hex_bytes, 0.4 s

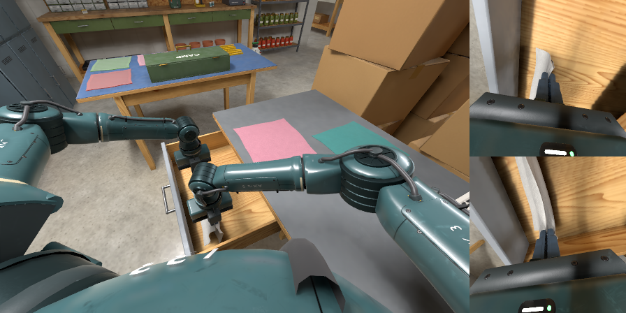R -65 527 242, 0 100 1, 92 0 39, 2. L -140 526 417, 0 100 -1, 92 1 39, 2. Base. Head 18 46. Camera 1281, 0 72 70, 100 0 0

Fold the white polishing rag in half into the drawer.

7FA90E8E6800800800FC37FB9158DC800800800FCF800800800800800
